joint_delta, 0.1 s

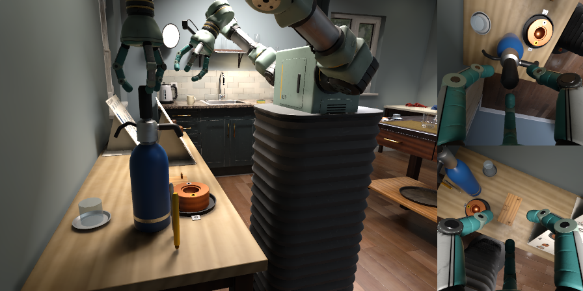R joints 138 34 -106 126 -108 79 -13, 457 -88 399, 54 17 -82, -5 -97 -23, 60, tips 0 -38 146, 33 19 147, -33 19 147. L joints 121 22 -114 62 -99 115 -137, 595 193 361, 0 0 -100, -69 -72 0, 57, tips 0 37 146, 32 -18 146, -32 -18 146. Torso joints 434. Base. Camera 587 851 391, -24 -93 -26, -97 25 1

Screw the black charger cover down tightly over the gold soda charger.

R501500501502500500502499t500501500i500500500m500500500 L569538519598489482482502t500501500i501500500m499499500 B500500500
